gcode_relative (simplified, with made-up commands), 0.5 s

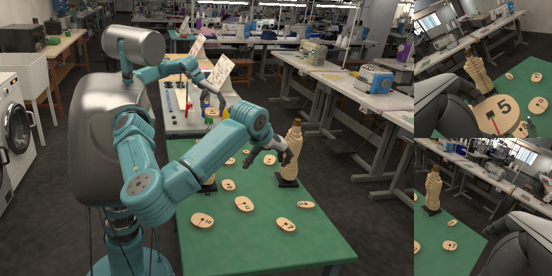R 419 -401 422, 0 31 -95, 100 0 0, 96, tips 15 -11 123, 21 103 125, 4 104 125. L 430 135 372, -7 -30 -95, -98 22 0, 60, tips 15 -12 125, 21 -87 125, 4 -87 125. Base. Camera 32 -1037 866, 28 84 -46, 96 -29 4

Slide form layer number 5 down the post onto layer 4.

T2 G91 G1 X0.0 Y0.0 Z0.0 A0.0 B0.0 C0.0 S45.6
M100 (base) -6.0 -37.5 7.9
